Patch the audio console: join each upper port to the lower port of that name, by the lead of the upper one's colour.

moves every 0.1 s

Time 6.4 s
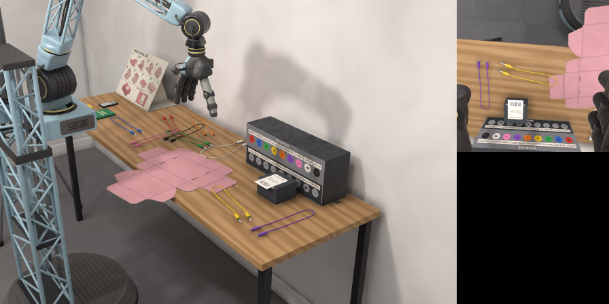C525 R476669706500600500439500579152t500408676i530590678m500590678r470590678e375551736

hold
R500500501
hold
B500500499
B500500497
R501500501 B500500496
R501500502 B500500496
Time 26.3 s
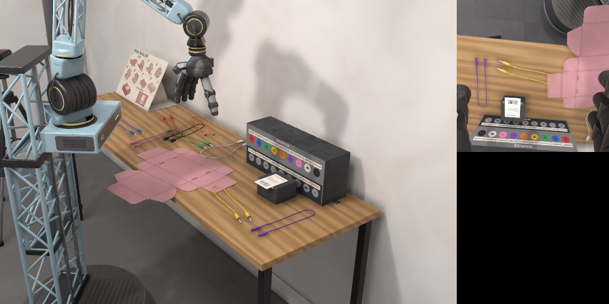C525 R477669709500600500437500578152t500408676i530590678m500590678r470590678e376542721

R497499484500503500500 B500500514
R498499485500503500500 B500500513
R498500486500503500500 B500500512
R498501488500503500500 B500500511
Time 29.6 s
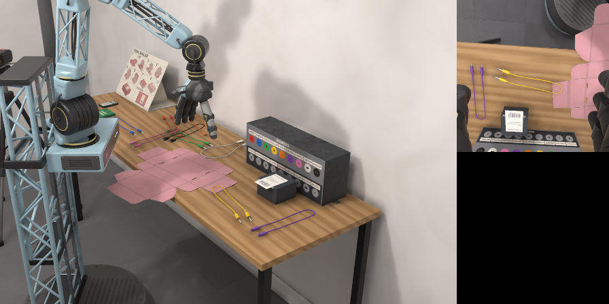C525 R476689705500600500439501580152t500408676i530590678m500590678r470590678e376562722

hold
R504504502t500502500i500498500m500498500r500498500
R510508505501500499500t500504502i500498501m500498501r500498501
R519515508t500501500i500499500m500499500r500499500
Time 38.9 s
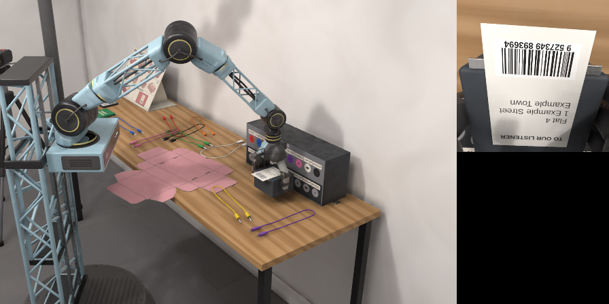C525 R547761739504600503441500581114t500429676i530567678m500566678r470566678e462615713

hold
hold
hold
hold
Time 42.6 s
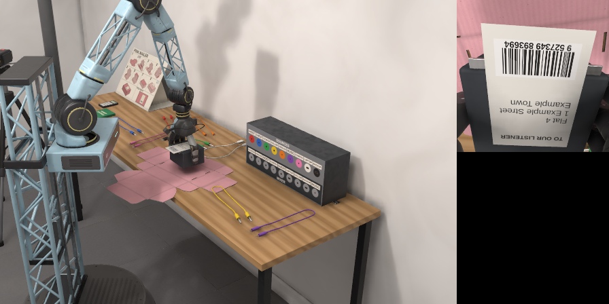C525 R454762803504600503441500581114t500429676i530567678m500566678r470566678e423585766

R466499524
R473502518
R481505513
R487507508
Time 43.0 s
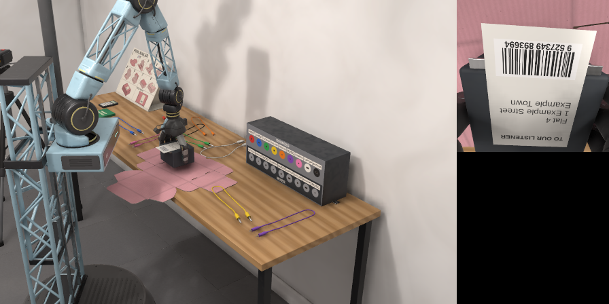C525 R443766811504600503441500581114t500430676i530567678m500567678r470566678e418587777

R493506504
R497505501
R500502499
R500499499
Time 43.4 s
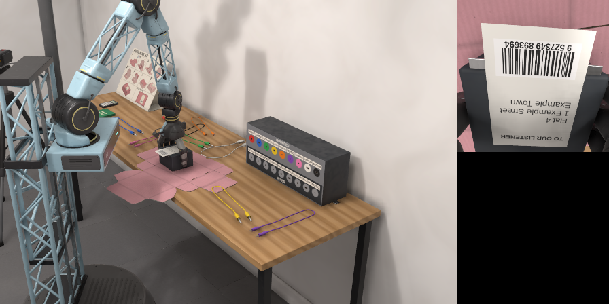C525 R442770811504600503441500581114t500430676i530567678m500567678r470566678e419590781

R500496499
R500497499
hold
hold
R499502500t500519501i500489501m500489501r500489501
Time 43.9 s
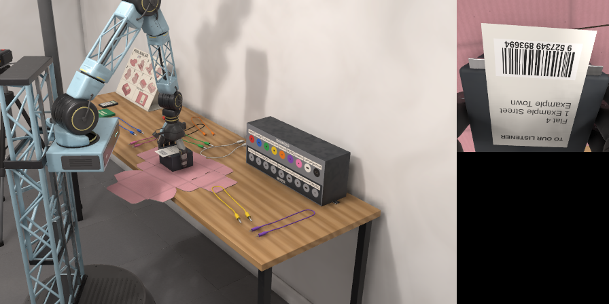C525 R442770811504600504441499581114t500430676i530567678m500567678r470566678e420590781

Rt500499500i500499500m500499500r500499500
Ri500501500m500501500r500501500
hold
Rt500501500i500501500m500501500r500501500
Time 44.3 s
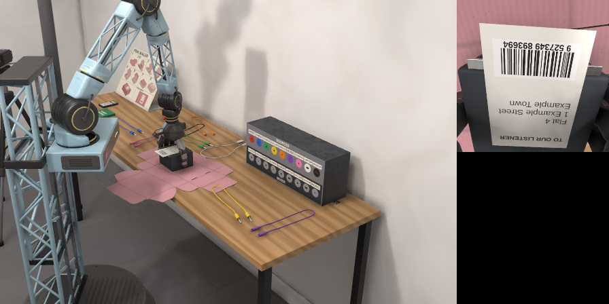C525 R442770811504600504441499581118t500427675i530568678m500568678r470568678e420590782

Rt500500501i500501500m500501500r500501500
Rt500496500i500505500m500505500r500505500
Rt500492500i500509500m500509500r500509500
Rt500490500i500511500m500511500r500511500
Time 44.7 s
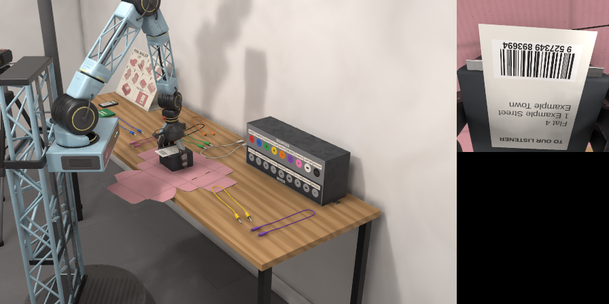C525 R442771811504600503441500581129t500422675i530575678m500575678r470574678e420591782

Rt500492501i500511500m500511500r500512500
Rt500492501i500509500m500510500r500510500
Rm500506500r500506500
Rm500502500r500502500
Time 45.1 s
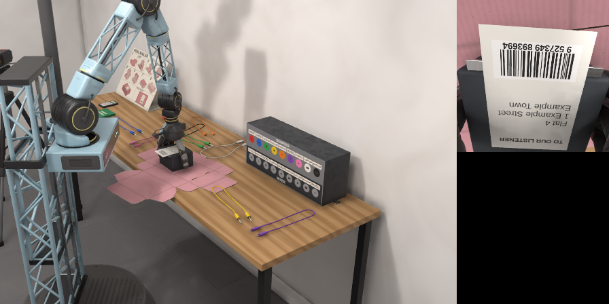C525 R442771811504600503441500581150t500413676i530586678m500586678r470586678e420591782

hold
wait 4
R500499500
hold
R500498500
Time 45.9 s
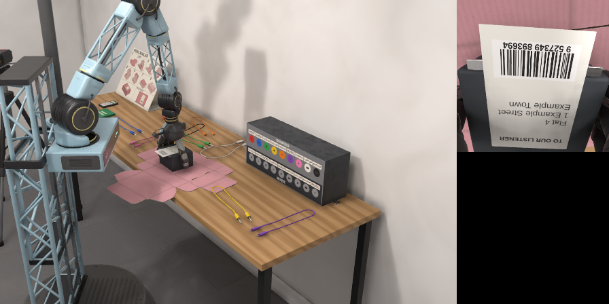C525 R442771811504600503441500581150t500412676i530586678m500586678r470586678e420590782

R500497500
R500492500t500496500i500503500m500504500r500503500
R500485500t500495500i500505500m500505500r500505500
R500475499i500504500r500504500
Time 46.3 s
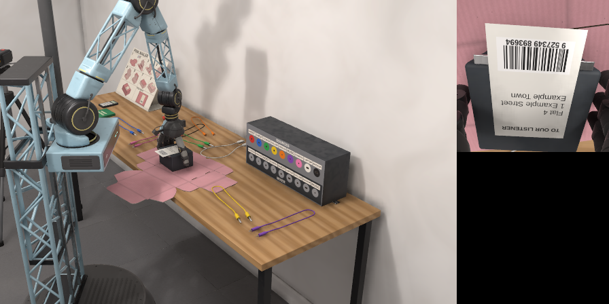C525 R442766812504600503441500581152t500408676i530590678m500590678r470590678e418588780

R500466499
R500462500
R500462500e478478473
R500468500
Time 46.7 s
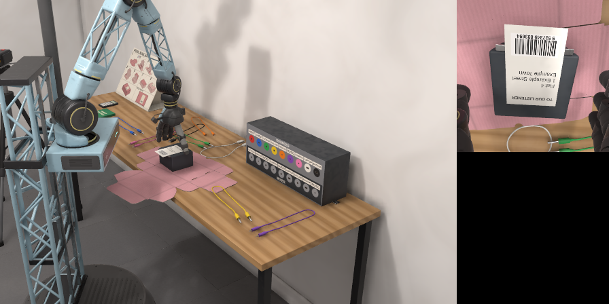C525 R442751811504600503441500581152t500407676i530591678m500591678r470591678e411579768

R500477501
R501487500
hold
hold
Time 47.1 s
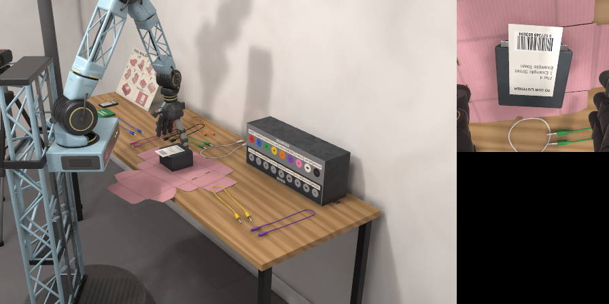C525 R442746811504600503441500581152t500407676i530591678m500591678r470591678e407576764

R500500500
hold
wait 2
Ri500505498r500505498
Ri500516492r500517491
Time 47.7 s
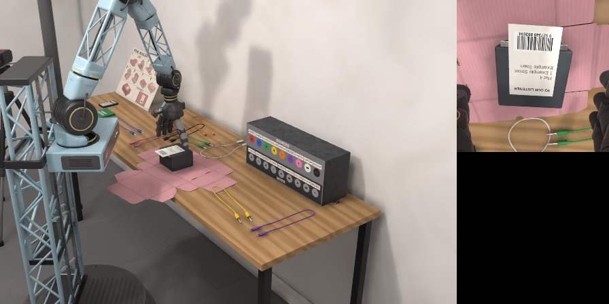C525 R442746811504600503441500581152t500407676i530591678m500591678r470592678e407576764

Ri500522488r500521489
Ri500522487r500525485
Ri500519487r500516489
Ri500514490r500513490
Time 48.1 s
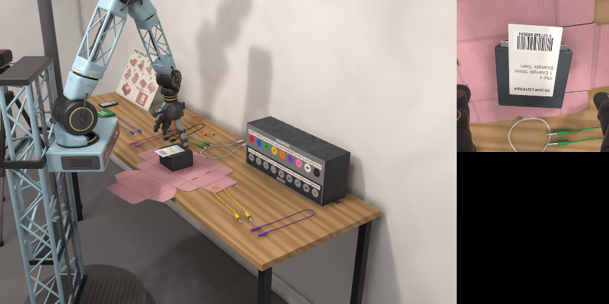C525 R442747811504600503441500581152t500407676i530619662m500591678r470619662e407576764

hold
Rr500505496
R500499499t500502500m500498500
R503496496500501500500t500505500m500495500
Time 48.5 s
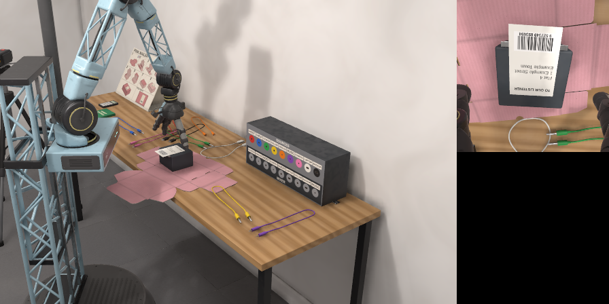C525 R442746811504600503441500581152t500408676i530624658m500590678r470625657e407576764

R506492491500503500500t500508500m500492500
R511487483500506500500t500510499m500490499
R515483475501509499500t500510499m500489499
R520482470501513499500t500509499m500489500
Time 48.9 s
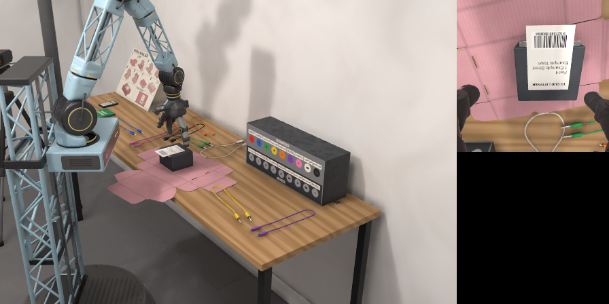C525 R447741804505600504449500586133t500420676i530624658m500576678r470624658e404573758

R521484468501515499500t500507499m500490500
R521490469500517499500t500506500m500489500
R520495470500518499500t500506500m500489500
R519498471500519499500t500507500m500489500
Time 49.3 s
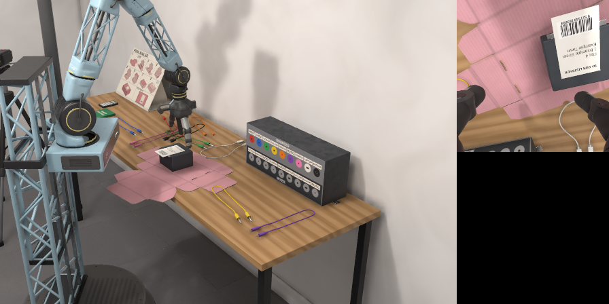C525 R456737791507600503472499596113t500427676i530624658m500564678r470624658e402570751

R519500472500519499500t500508500m500489500
R519500472500519499500t500508500m500488500
R519500472500519498500t500509500m500488500
R519500471500518498500t500509500m500488496
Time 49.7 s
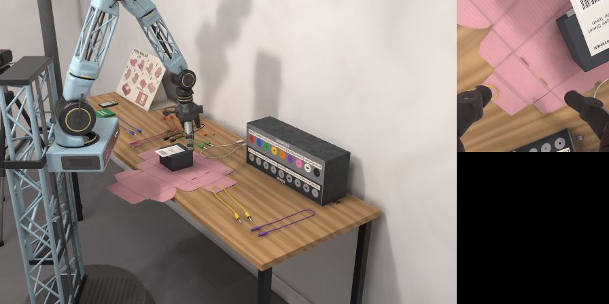C525 R463737781509600502496499600093t500435676i530624658m500552678r470624658e403570748

R518500471500518498500t500509500m500488490
R519500472500519498500t500509500m500489486
R519500472500519498500t500509500m500490486
R519500472499519499500t500509499m500490491
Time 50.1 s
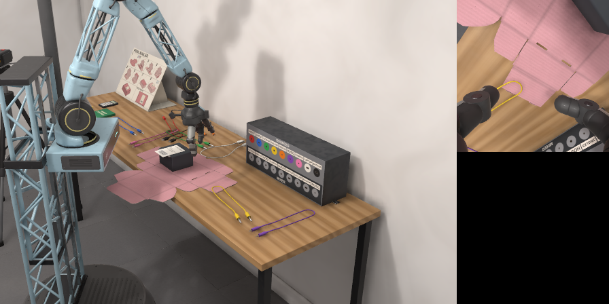C525 R472737768511599499526498597065t500446676i530624658m500535662r470624658e404571747

R519499472499519499500t500510495m500490496
R519499472499519498500t500511490m500490499
R518500471499518498500t500511486m500495500
R519500471499518498500t500511486m500495500
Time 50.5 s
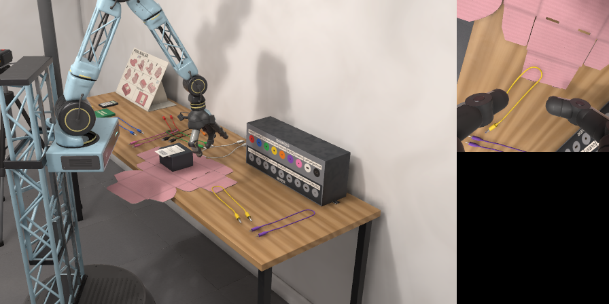C525 R480737756512599495550498586042t500460665i530624658m500525660r470624658e407572747

R519500472499519498500t500510490m500497500
R519500472499519499500t500508495m500497500
R518500472499518499500t500507499
R519500471499518498500t500506501e510506506
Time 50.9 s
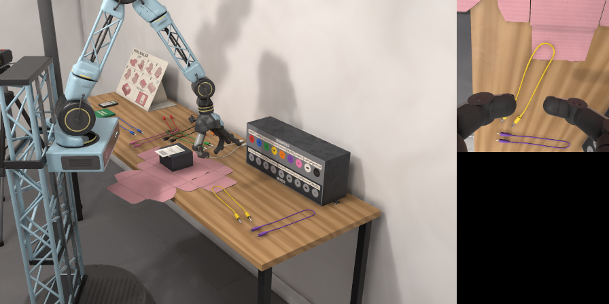C525 R488737744512599491572498570029t500470657i530624658m500522660r470624658e411574747

R519500472499519498500t500506501
R519499473499519499500t500502500m500498499
R517500474499518499500t500504498i500498501m500492497r500498502
R511500483499511499500t500502500i500501499m500501500r500501499
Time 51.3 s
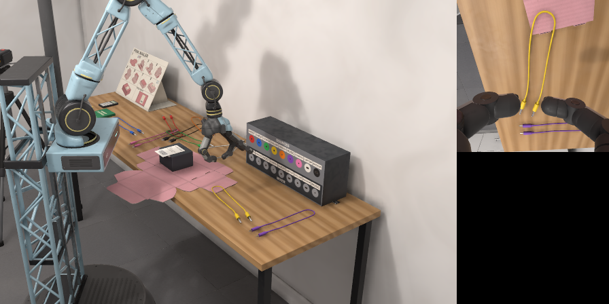C525 R495737733511599487587497549021t500474657i530621660m500518659r470623658e416576748

R504500493t500502499i500501499m500499499r500500499
Rt500502501m500504502r500502498
R500500500i500504496m500502501
R501500499499501500500i500504496r500505496
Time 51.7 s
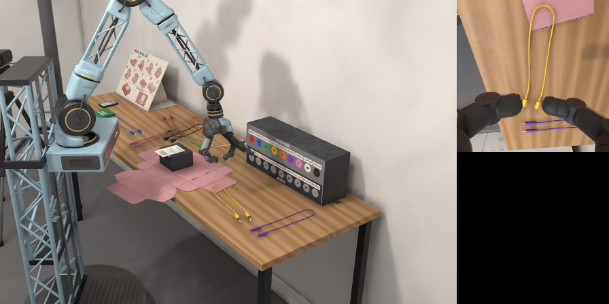C525 R495737732511599487588497548022t500476658i530622660m500521660r470622660e417577749

R507500489499507500500
R514500479499514499500i500505496r500502498
R519500472499518499500
R519499471499519499500i500503497
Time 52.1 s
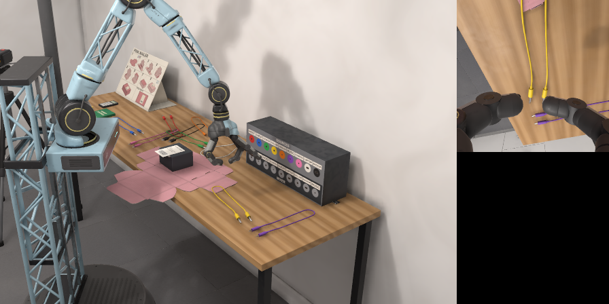C525 R500737725509598484594497533022t500476658i530624657m500521660r470625657e421579750

R519500472499519499500
R519500471498519499500
R519500472498519500500
R519500472498519500500
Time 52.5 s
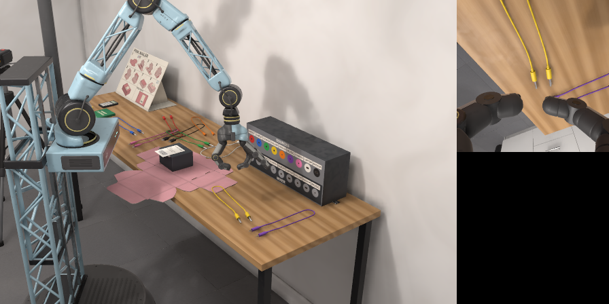C525 R509737712504598480600497502022t500476658i530625657m500521660r470625657e429584751

R519500471499519499500
R518500472499518499500
R518500472498518500500
R519500472498519500500
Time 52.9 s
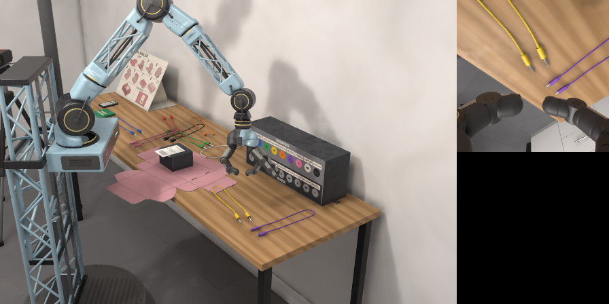C525 R516737700498597477597496475022t500476658i530625657m500521660r470625657e438591751

R519500472498519500500
R519500471498519500500e522521500
R519500471498518500500e523522499
R519500473499518500500e523522496
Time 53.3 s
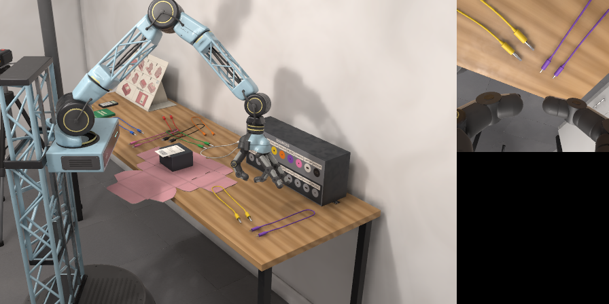C525 R524737689491597477587496450022t500476658i530625657m500521660r470625657e447600750

R518499472499518500500
R518500471499519500500
R519501472498519500500
R518503473498518501500
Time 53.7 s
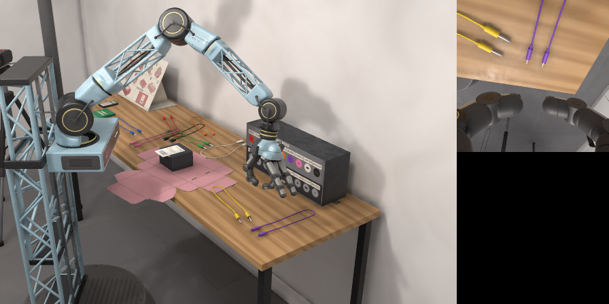C525 R532737677484596478570495429022t500476658i530625657m500521660r470625657e457609746

R515510476499515501500
R512519480499512500500
R509531487499508500500
R506540493500505499500
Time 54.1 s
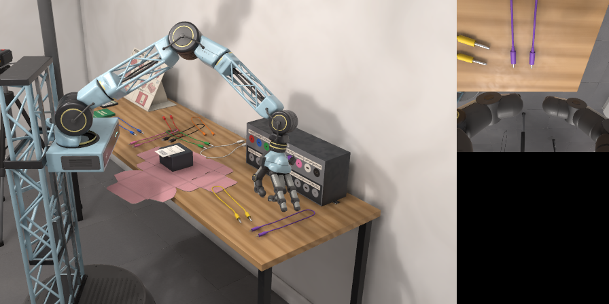C525 R536746670480596480558495419022t500476658i530625657m500521660r470625657e466621741

R502544497500502499500
R500541498
R499531501
R500520501
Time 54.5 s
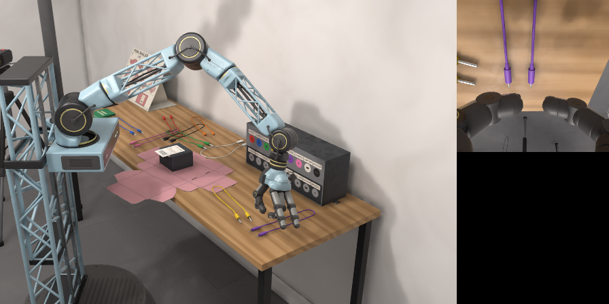C525 R537761670480596480557495418022t500476658i530625657m500521660r470625657e471630739

R500509500
hold
R500500500500500500500
hold
R499501500
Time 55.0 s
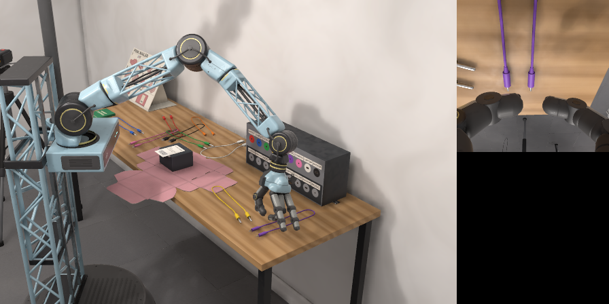C525 R537763670480596480557495418022t500476658i530625657m500521660r470625657e472631739

R499505499501500501500
R498510498502500501500
R498519497503500502500
R498525497503500502500
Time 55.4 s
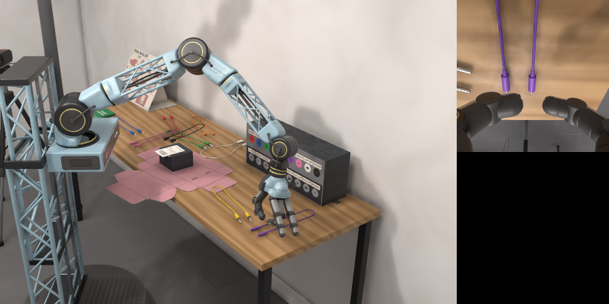C525 R536767669479596482557498418022t500476658i530625657m500521660r470625657e473634737

R499526498503500502500
R499523498e507517495
R499518499
R500514501
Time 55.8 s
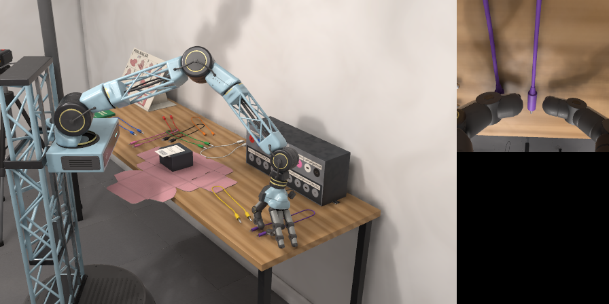C525 R535777668477596485557501418022t500476658i530625657m500521660r470625657e476641734

R501509501
R500506500
Rt500499500
hold
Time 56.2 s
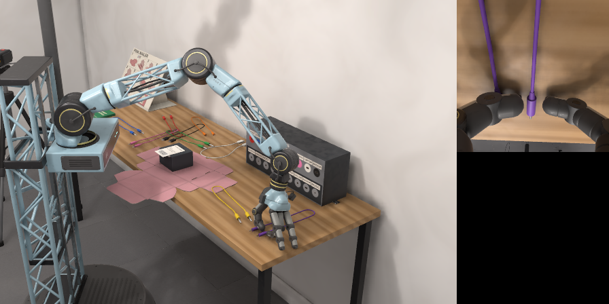C525 R536779668477596485557501418021t500477657i530625656m500521660r470625657e477642733

hold
Rt500502501m500498500
Rt500504501m500495500
Rt500504501
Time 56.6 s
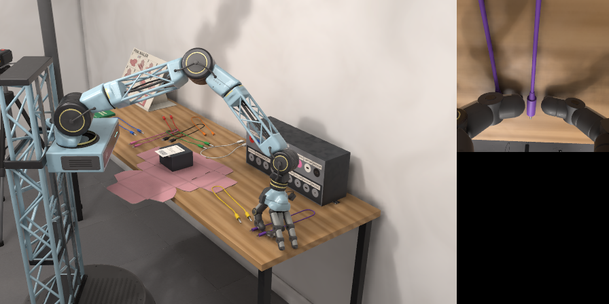C525 R536779668477596485557501418016t500480657i530625656m500519660r470625657e477642733

Rt500504501m500495500
Rt500503501m500495500
Rt500503501m500495500
Rt500504500m500495500
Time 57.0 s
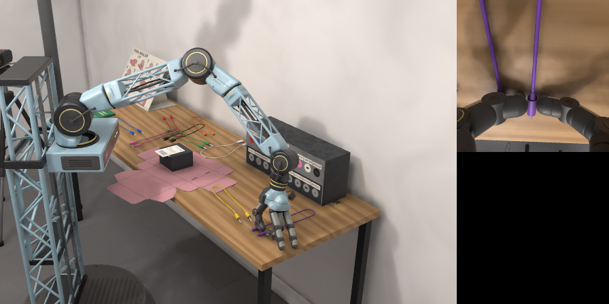C525 R536779669477596486557501418008t500482658i530625656m500514660r470625657e477642733

Rt500504500m500495500
Rt500504500m500495500
Rt500501499i500498502m500496497r500499501
Rt500505497i500493506m500489493r500494505
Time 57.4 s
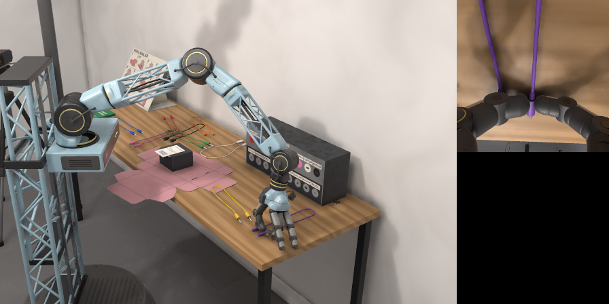C525 R536779668477596485557501418004t500484658i530625657m500511661r470624657e477642733

Rt500509494m500484489r500493506
R499503500t500510494i500493506r500493506
R499502500t500511494i500493506m500483490r500492506
Ri500492506r500492506
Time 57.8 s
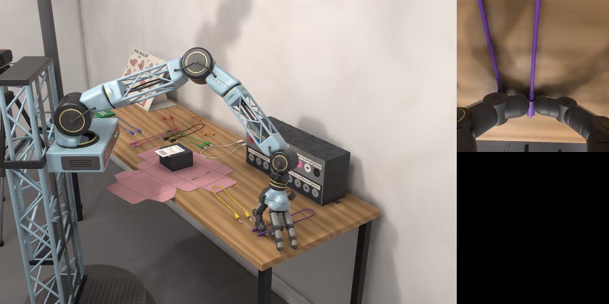C525 R536779668477596485557500418004t500484658i530622659m500511660r470615665e477642734

Rr500492506
R499502501i500492506r500492505
Ri500492506r500492505
hold
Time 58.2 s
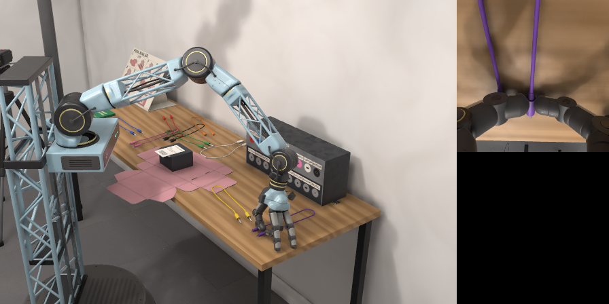C525 R536779668478596484557500418004t500484658i530620660m500511660r470606671e477642734

Rt500512493r500494503
R499503501
Ri500492506r500496502
Rr500495502
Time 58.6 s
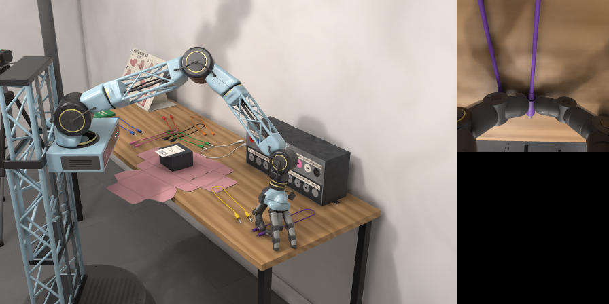C525 R536779668478596484557500418004t500484658i530620661m500511660r470600674e477642734

hold
R499502500
R499499501r500497501
R499496501
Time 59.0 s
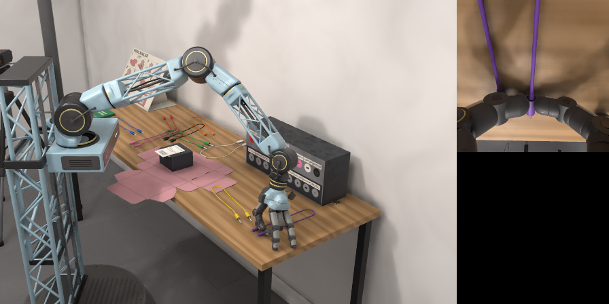C525 R536778668478596484557500418004t500484658i530618662m500511660r470595676e477642734

R499491501
R500486500i500492505
R500480499t500510494i500492505m500486492
R500479500t500507496i500492505m500491495r500499501
